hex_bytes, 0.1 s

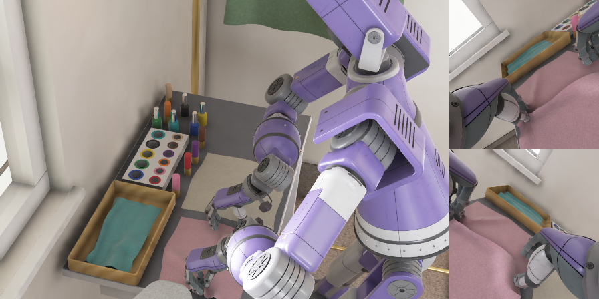R 57 1256 1237, 0 100 0, -97 0 25, 42, tips 15 18 125, 21 75 125, 4 75 126, -12 76 122. L 5 1261 1060, 0 100 0, 97 0 -25, 0, tips 14 -41 126, 21 -54 127, 4 -52 127, -13 -47 122. Base. Camera 1281, 3 63 78, 100 -4 0

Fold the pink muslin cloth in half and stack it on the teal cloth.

80B7F381E82580481D9238008008008008008008008008008008008008027FD7E4800800800FFF800800800800800800800800800800800800800800800
